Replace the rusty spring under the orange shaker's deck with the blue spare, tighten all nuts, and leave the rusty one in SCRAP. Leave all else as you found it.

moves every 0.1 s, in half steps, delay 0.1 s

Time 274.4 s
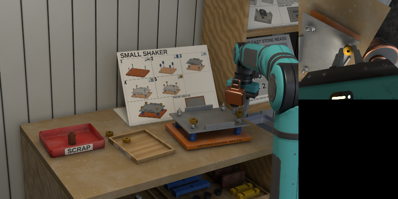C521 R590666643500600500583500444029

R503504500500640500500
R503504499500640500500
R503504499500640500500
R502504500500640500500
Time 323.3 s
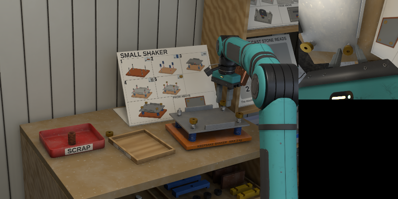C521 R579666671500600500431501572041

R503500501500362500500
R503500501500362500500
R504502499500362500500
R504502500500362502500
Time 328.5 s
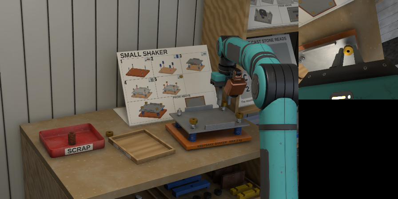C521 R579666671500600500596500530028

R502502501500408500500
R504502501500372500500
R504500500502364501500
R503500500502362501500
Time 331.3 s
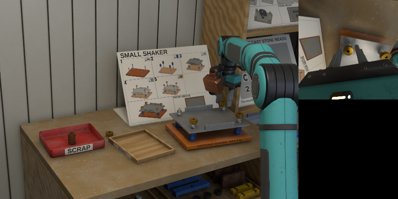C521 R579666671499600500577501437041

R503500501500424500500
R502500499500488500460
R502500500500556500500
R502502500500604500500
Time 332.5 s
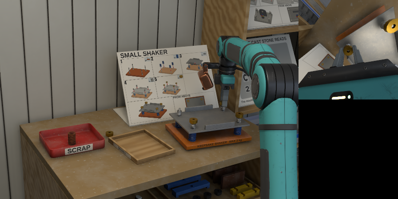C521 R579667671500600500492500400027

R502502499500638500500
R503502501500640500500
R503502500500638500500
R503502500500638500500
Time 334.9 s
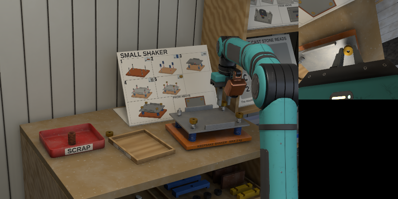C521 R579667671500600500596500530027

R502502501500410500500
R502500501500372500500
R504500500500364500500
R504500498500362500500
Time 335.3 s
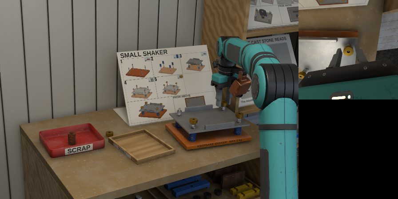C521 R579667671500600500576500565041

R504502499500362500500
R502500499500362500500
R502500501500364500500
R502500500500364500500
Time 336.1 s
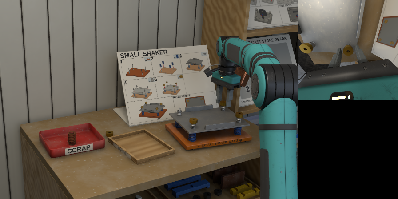C521 R579667671500600500432500573041

R503500500500362500500
R503502501500362500500
R502502500500364500500
R504500500500364502500
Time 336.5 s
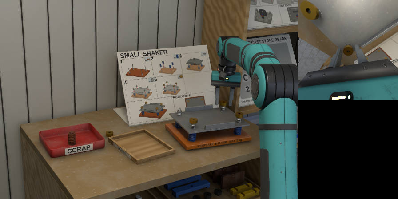C521 R579667671500600500400500501041

R504500499502364502500
R504500500499362502500
R503502499500362500500
R501500501500362500500
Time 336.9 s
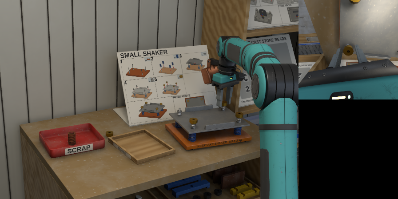C521 R579667671500600500430500428041

R503500501501362502500
R503500501501368502500
R504502499500404500500
R502502500500452500460
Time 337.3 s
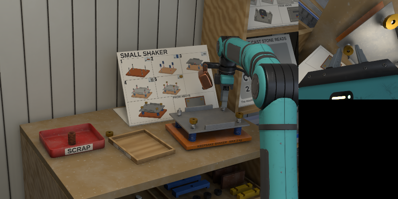C521 R579667671500600500504500400041

R502500500498524500500
R502500500500584500500
R502500500500624500500
R502500500500640500500
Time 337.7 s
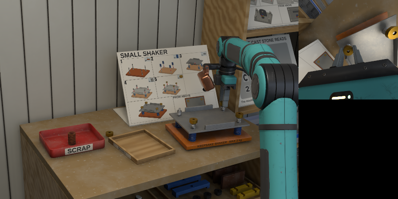C521 R579667671500600500508500400027

R502500500500642500500
R503500501500642500500
R503500501500642500500
R503500500500642500500
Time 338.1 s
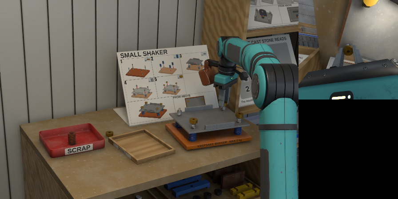C521 R579667671500600500432500427027

R503500500500642500500
R503500499500642500500
R502500500500642500500
R502500500500642500500
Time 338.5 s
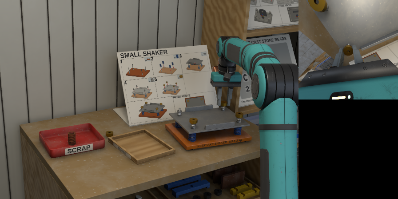C521 R579667671500600500400500501027

R502500500500642500500
R503500501500640500500
R503500500500630500500
R503500500500618500500
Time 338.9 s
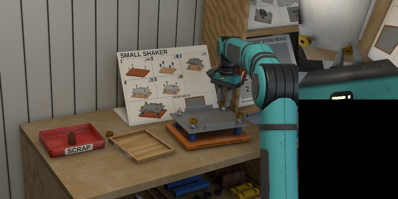C521 R579667671500600500433500574027

R503500499500608500500
R502500501499604502500
R502500500500604502500
R502500500500602500500
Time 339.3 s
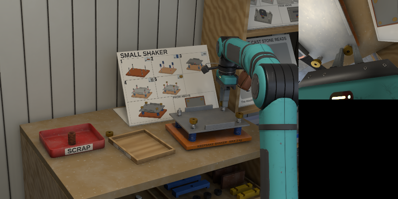C521 R579667671500600500492500600027

R504500500500576500500
hold
hold
R504500500498506501500
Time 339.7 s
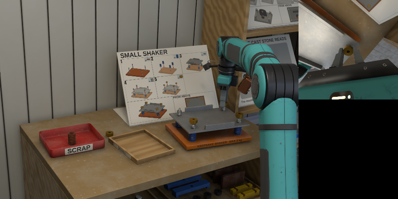C521 R579667671500600500536500593029

hold
hold
R503500501500526500500
R503500501500552500500
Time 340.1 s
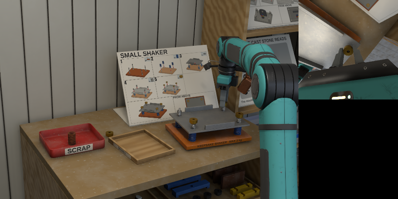C521 R579667671500600500538500593029

R503500501500572500500
R503500501500572500500
R503500501500552500500
hold
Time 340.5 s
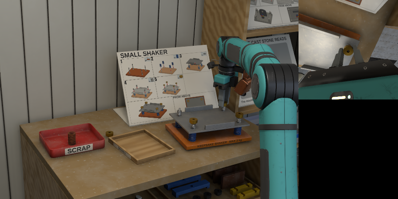C521 R579667671500600500566500576029

hold
hold
hold
R503500500500524500500
R503500500500548500500
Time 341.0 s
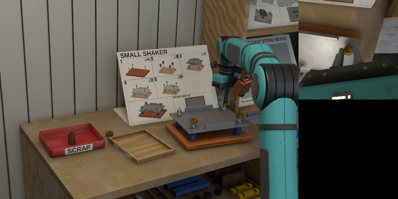C521 R579667671500600500574500567027

R503500500500568500500
R503500500500572500500
R503500499499554502500
hold
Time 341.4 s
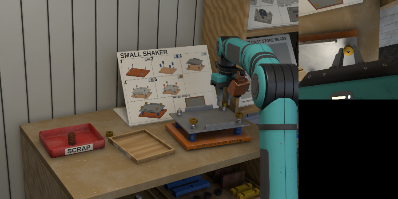C521 R579667671500600500591500542029

hold
R502502501500504500500
hold
hold
R502502501500464500512
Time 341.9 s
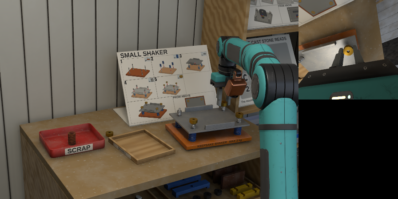C521 R579667671500600500595500531029

R504502501500424500500
R504500499502390501500
R504500500502382501500
R503500500502380501500
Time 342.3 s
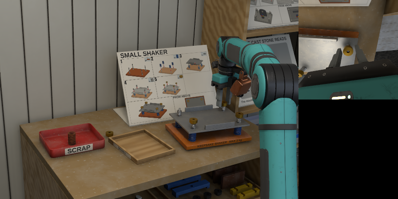C521 R579667671500600500574500568041

R503500500500380500500
R502502499500380500500
R502500499500388500500
R502500500500420500500
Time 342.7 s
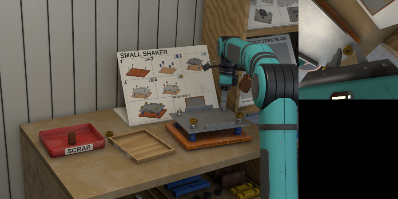C521 R579667671500600500512500599041

R504500500500462500460
R504502500500518500500
R504502501500558500500
R502502500500584500500
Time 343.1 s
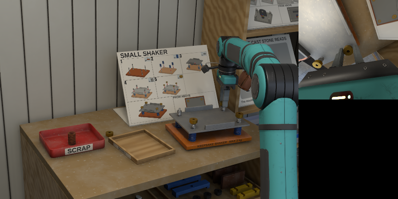C521 R579667671500600500494500600029

R502502500500586500500
R502502500500562500500
hold
R503500501500514500500
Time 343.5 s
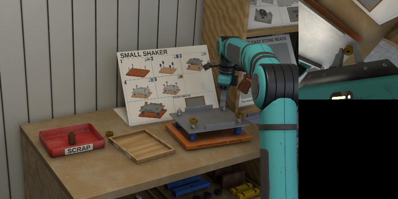C521 R579667671500600500535500594029

hold
hold
R503500501501504502514
hold
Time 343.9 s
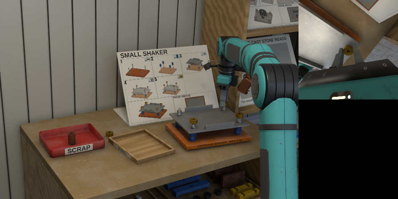C521 R579667671500600500538500593029

hold
hold
R504498498500500500500
R502484499
R494468500500496500500
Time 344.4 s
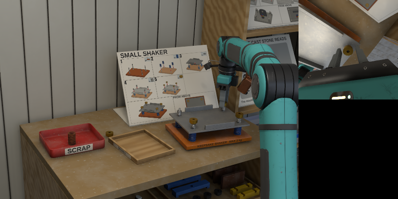C521 R579667671500600500539500592043

R464450508500482500500
R430444514500464500500
R391448523500444500500
R367456524500430500500
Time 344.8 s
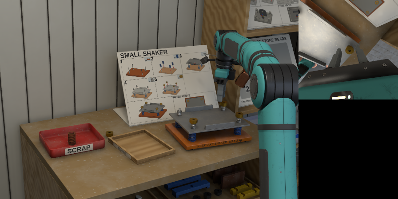C521 R574660672500600500531500595043

R353466520500420500500
R350472506500410502500
R348482490500400502500
R348490476500390502500
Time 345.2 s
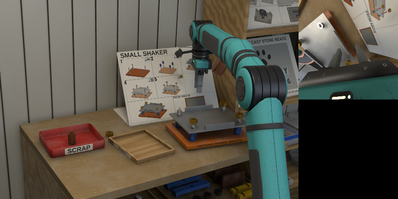C521 R550653676501600500487500599043

R347498466499384502500
R347504462499382502500
R350514459500382503500
R351522456500384503500
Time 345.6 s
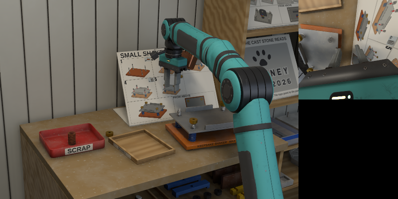C521 R524652671500600500428501570043

R354532452501386502500
R358540448501388502500
R372556438501400502500
R385572428500412502500
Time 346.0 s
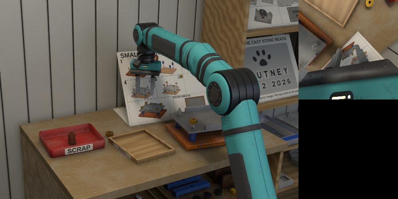C521 R498656663501600500400501509043

R401586419500426502500
R408594417500432502500
R418594420499440502500
R429590431499448502500
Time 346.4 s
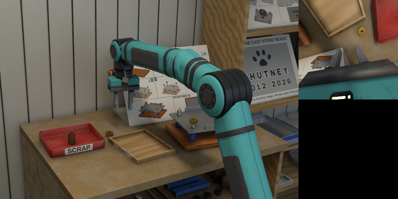C521 R479670650500600500408500461043

R453570452499466502500
R478550474499482502500
R494526491
hold
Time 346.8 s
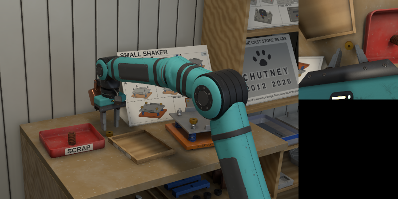C521 R469683641500600500420500440043

hold
hold
R504510501
R504522501
R503528500
